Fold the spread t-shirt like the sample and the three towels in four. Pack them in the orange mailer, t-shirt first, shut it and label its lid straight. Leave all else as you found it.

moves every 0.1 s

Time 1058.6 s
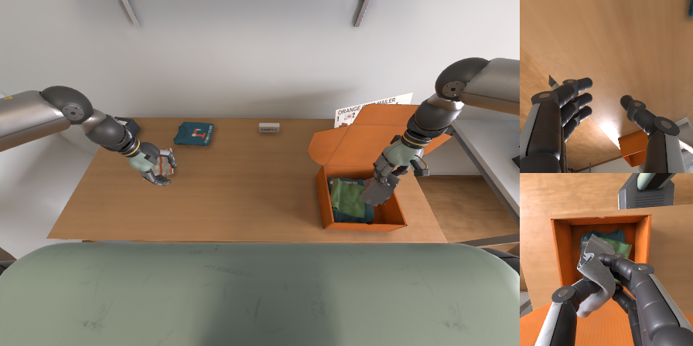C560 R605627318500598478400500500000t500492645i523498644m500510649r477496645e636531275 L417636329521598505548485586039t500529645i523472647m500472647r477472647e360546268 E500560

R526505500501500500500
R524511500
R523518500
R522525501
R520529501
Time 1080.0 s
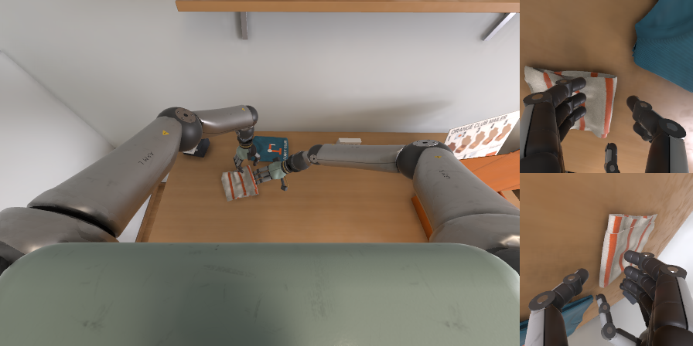C560 R504686351432573507432441456049t500466645i523533647m500533646r477532646e597585306 L485686367500599489595504530056t500538645i523464647m500464647r477464647e454574319 E500560

L498506494m500501500r500501500
L499508494t500498500i500502500m500502500r500502500
L499510494501500499500t500497500
L498510495t500498500
L498510496t500497500m500502500r500501500
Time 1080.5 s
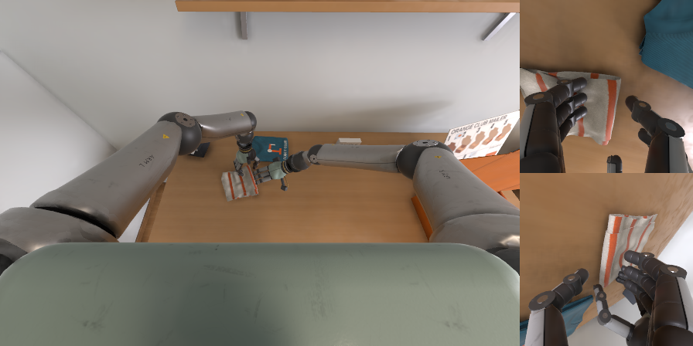C560 R503686351432573507432441456049t500466645i523533647m500533646r477532646e597585306 L485691365500599489595503530053t500536645i523465647m500465647r477465647e453577319 E500560

R499499499 L499509496t500494498i500504499m500504499r500503499
L498506497t500498500i500501500m500501500r500501500
L497504498t500496499i500503499m500502499r500503499
L497502497500500500500t500500501i500501500m500501500r500501500
L496501497t500497500i500504500m500504500r500504500
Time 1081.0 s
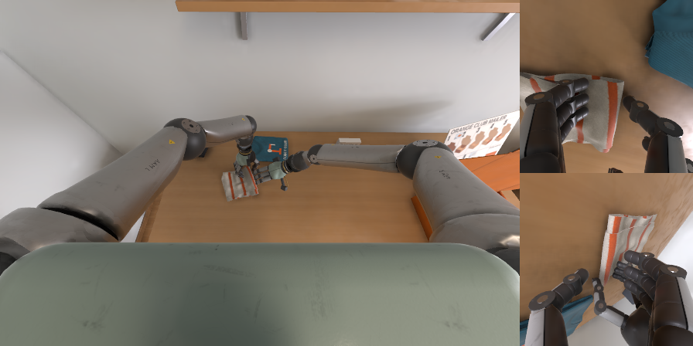C560 R503686351432573507432441456049t500466645i523533647m500533646r477532646e597585306 L484695365500599489595503530046t500532645i523468646m500468646r477468646e455580317 E500560

L496501497i500504501m500504501r500504501
L496501497t500495500i500504501m500504501r500504501
L496501497500500500500i500504501m500504500r500504500
L496501497t500495500i500504501m500505500r500505500
L496501497t500495500i500504501m500505500r500505500
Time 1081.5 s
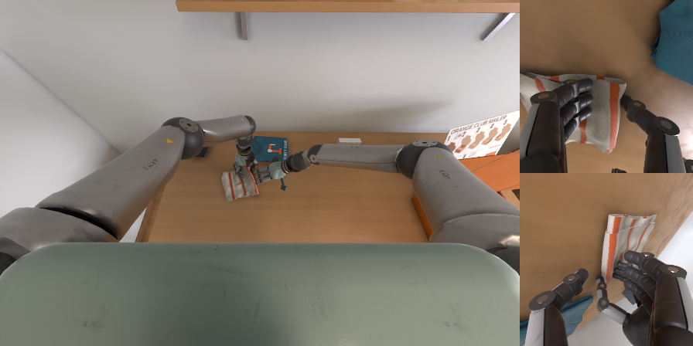C560 R503686351432573507432441456049t500466645i523533647m500533646r477532646e597585306 L483695364499599490595504531035t500527645i523474646m500474647r477473647e453579318 E500560

L496501497t500495500i500504501m500505500r500505500
L496501497t500495500i500504501m500505500r500505500
L496501497t500495500i500504500m500505500r500505500
L496501497t500495500i500504500m500505500r500505500
L496501497t500495500i500504500m500505500r500505500
